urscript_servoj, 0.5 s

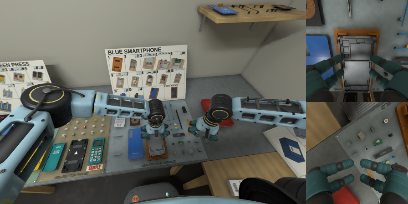R joints 103 77 -125 135 76 -72 0, 331 -266 77, 0 0 -100, 51 86 0, 10, tips 19 -13 109, 19 13 109, -19 13 109, -19 -14 109. L joints 86 4 -112 92 -95 68 -1, 378 -55 30, 0 0 -100, -1 -100 0, 57, tips 19 36 119, 19 -37 119, -19 -37 119, -19 36 119. Torso joints 689. Base. Head -8 50. Camera 130 -12 602, 64 -8 -77, -13 -99 0
servoj([1.7926, 1.3371, -2.1756, 2.3479, 1.3256, -1.2596, -0.0039]) # right
rq_move(231) # right
set_thumb([0.019, -0.013, 0.109]) # right
set_index([0.019, 0.013, 0.109]) # right
set_middle([-0.019, 0.013, 0.109]) # right
set_ring([-0.019, -0.014, 0.109]) # right
servoj([1.5069, 0.0678, -1.9516, 1.6003, -1.6571, 1.1837, -0.0193]) # left
rq_move(125) # left
set_thumb([0.019, 0.036, 0.119]) # left
set_index([0.019, -0.037, 0.119]) # left
set_middle([-0.019, -0.037, 0.119]) # left
set_ring([-0.019, 0.036, 0.119]) # left
set_torso([0.689])
set_base([0.000, 0.000, 0.0000])
set_head([-0.1315, 0.8724])

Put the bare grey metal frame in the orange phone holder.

rq_move(230) # right
set_index([0.019, 0.014, 0.109]) # right
set_middle([-0.019, 0.014, 0.109]) # right
servoj([1.5013, 0.0657, -1.9553, 1.5930, -1.6607, 1.1789, -0.0225]) # left
rq_move(159) # left
set_thumb([0.019, 0.030, 0.117]) # left
set_index([0.019, -0.026, 0.117]) # left
set_middle([-0.019, -0.026, 0.117]) # left
set_ring([-0.019, 0.026, 0.117]) # left
set_base([0.000, 0.000, 0.0001])
